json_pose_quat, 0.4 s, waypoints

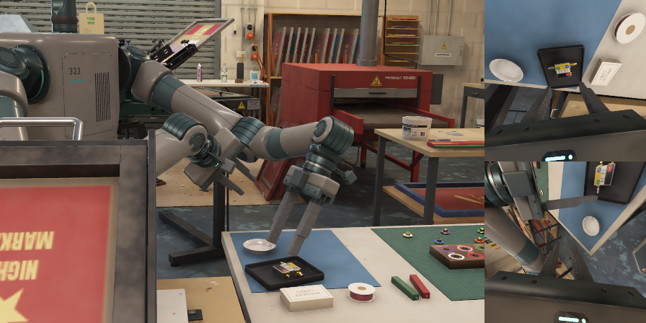R 555 18 182, 12 83 -55, -54 -41 -73, 30. L 679 -44 77, -27 -39 -88, 82 -57 0, 70. Camera 1078 -1106 502, -42 88 -21, 90 43 2
{"right": {"position": [0.555, 0.018, 0.182], "rotation": [0.467, -0.835, 0.278, 0.085], "gripper": 0.030}, "left": {"position": [0.679, -0.044, 0.077], "rotation": [0.112, 0.860, 0.449, -0.217], "gripper": 0.070}}

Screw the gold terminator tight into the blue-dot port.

{"right": {"rotation": [0.467, -0.835, 0.278, 0.084]}, "left": {"position": [0.689, -0.031, 0.120], "rotation": [0.110, 0.862, 0.445, -0.218]}}
